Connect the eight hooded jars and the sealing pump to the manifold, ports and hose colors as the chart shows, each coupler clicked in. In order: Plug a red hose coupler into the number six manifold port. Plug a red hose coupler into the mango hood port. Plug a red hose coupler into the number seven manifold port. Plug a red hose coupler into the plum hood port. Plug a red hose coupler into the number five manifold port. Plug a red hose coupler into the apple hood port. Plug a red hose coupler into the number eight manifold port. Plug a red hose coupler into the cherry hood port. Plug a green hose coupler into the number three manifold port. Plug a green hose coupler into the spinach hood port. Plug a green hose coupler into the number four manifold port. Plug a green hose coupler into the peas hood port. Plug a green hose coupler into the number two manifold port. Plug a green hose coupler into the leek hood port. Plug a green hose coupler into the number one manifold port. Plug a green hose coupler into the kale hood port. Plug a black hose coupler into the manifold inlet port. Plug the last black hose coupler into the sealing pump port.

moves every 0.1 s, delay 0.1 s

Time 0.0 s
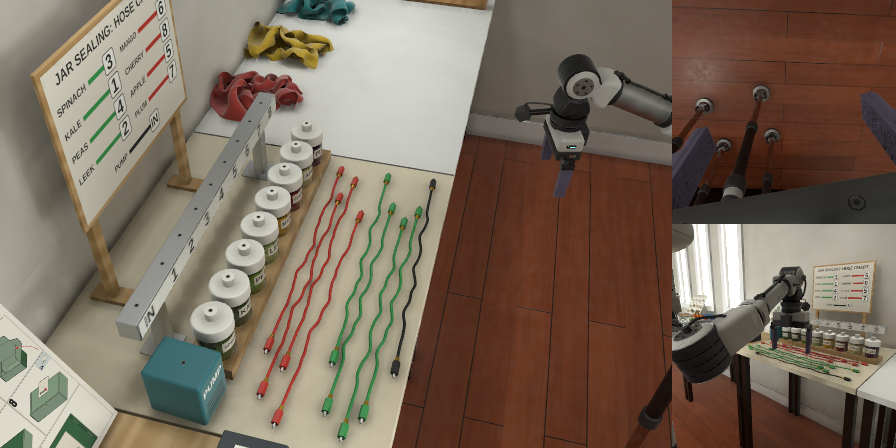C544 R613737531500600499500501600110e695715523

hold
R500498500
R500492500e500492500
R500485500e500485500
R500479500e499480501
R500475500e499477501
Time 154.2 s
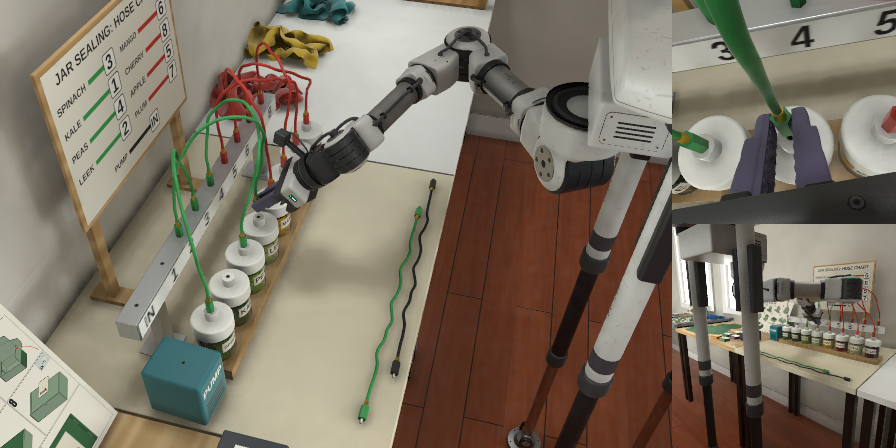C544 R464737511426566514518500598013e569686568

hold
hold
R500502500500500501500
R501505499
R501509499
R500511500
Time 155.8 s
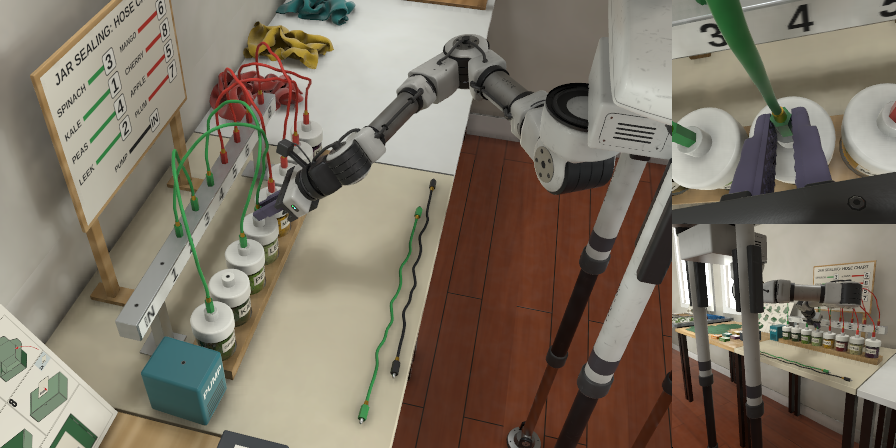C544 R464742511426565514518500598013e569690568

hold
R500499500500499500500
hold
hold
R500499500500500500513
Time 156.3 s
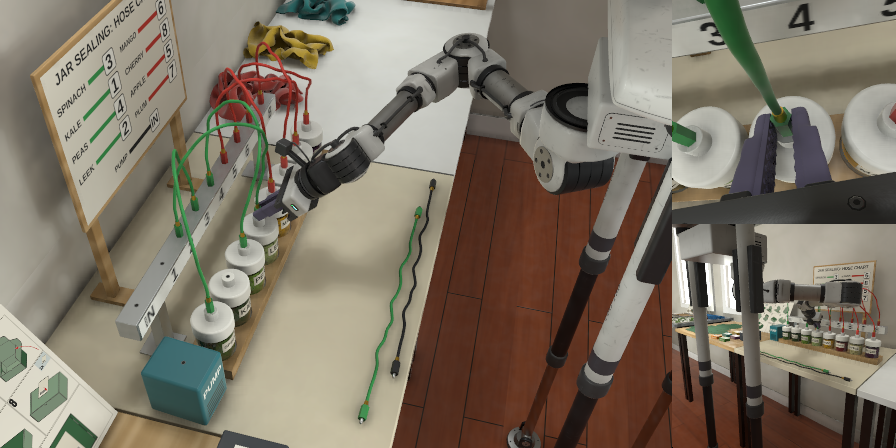C544 R464742511426566513517500598013e569690568

hold
hold
hold
hold
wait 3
R507499498
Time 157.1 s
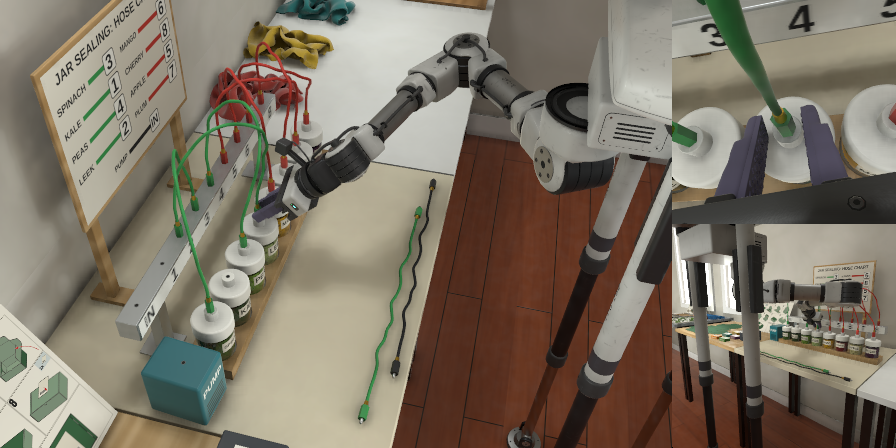C544 R464742511426566513517500598026e569690568

R515498496
R525497492497500498500e513498504
R532497485494500495500e513496504
R531502475489500490500e505495502
R526509466484501485500
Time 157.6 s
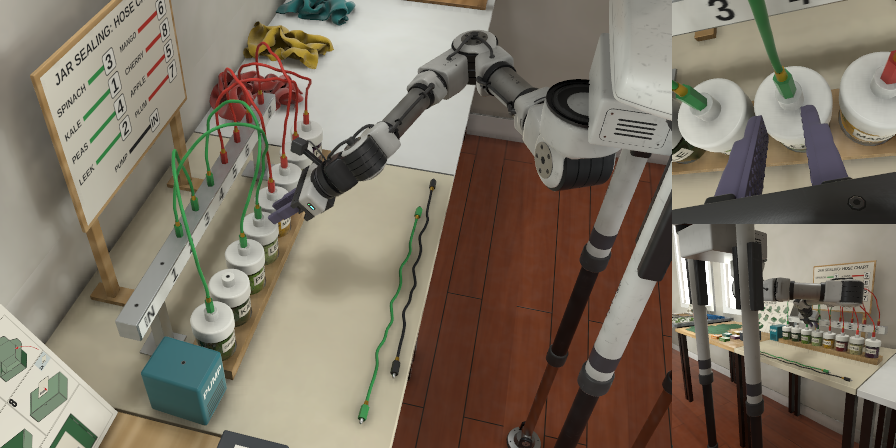C544 R476741505429570509518506598026e574689570

R522511460481501481500
R521512457479502479500
R521513455479504477500e478512491
R521513455481505477500
R521512455482507477500
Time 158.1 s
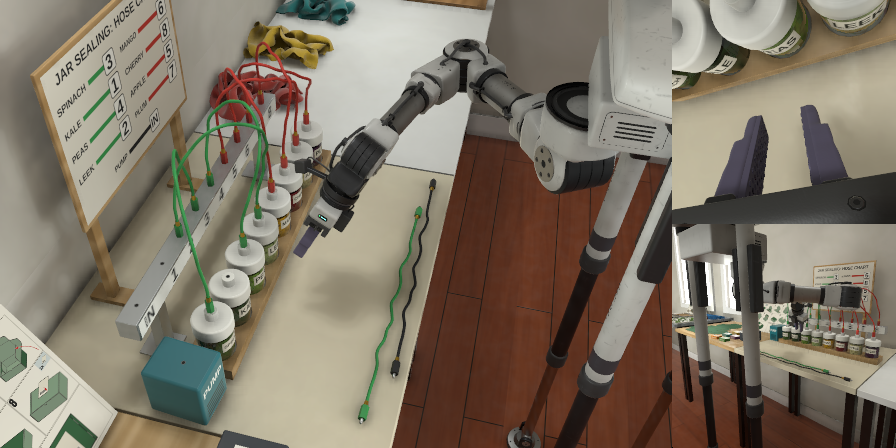C544 R488747483459589482530532590026e564695566

R521511454483509477500
R521512454484511477500e478521485
R521512455485512478500
R520510455485514479500
R520510455486516479500
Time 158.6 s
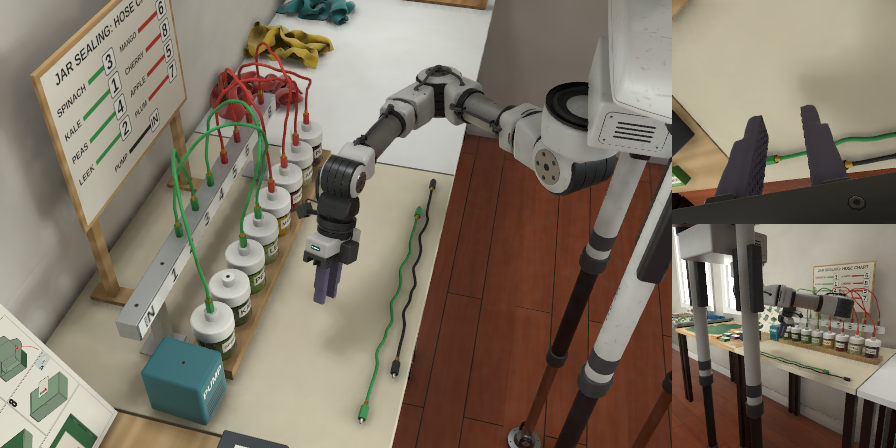C544 R499753458492590458562538569026e553708557

R519510455486518480500
R517509456487519482500e496529485
R516508457487520484500e500528487
R515508458487522485500e505532487
R514509460487523486500e510536487
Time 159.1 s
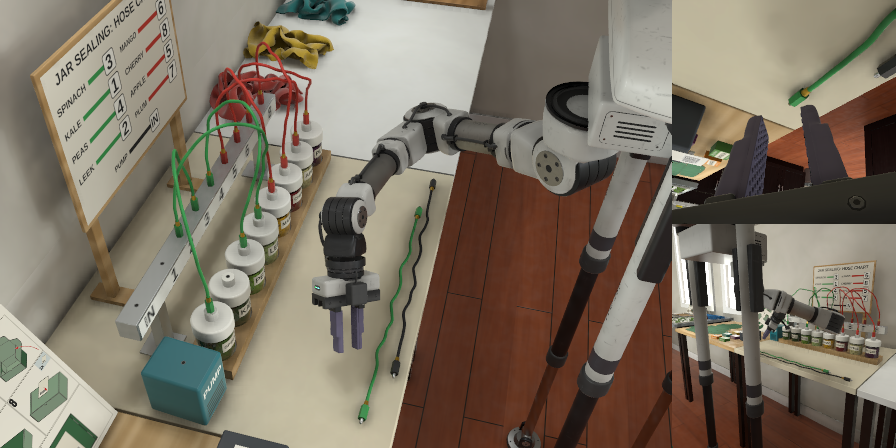C544 R509758433502578437592524533026e551725548

R512511464487522487500e515537486
R509517473487520488500e524539488
R506522481487517489500e530537491
R502520490489511492500
R500515497493506495500
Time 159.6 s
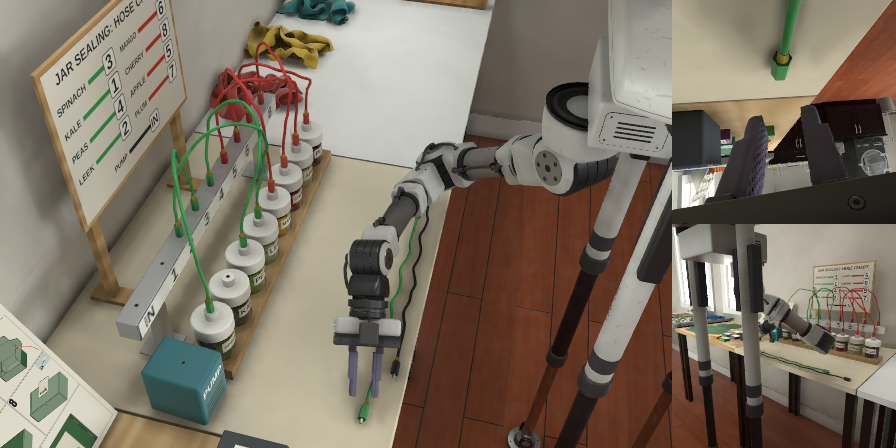C544 R514767418493561421600504494026e563743542

R500509500
R500503500499501499500
hold
hold
R501506500500499500500
